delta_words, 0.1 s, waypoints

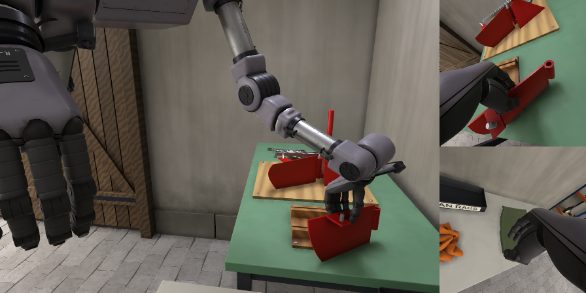R -134 121 220, 0 100 0, 62 0 -78, 27, tips 15 26 125, 22 68 126, 5 68 125, -13 68 121, -33 69 109. L 339 422 706, 6 99 -14, 23 -15 -96, 9, tips 15 -37 123, 22 -62 125, 5 -61 125, -12 -61 122, -31 -62 109. Base. Camera 516, -1 29 96, 100 3 0

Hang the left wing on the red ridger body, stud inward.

R left 1 up 1 cw 1 open 1t500501500i500501500m500499500r500500500l500500500 L left 6 down 8 near 2 tipaway 2 cw 2 open 3t500504501i500501500m500500499r500500500l500500500 B500499500
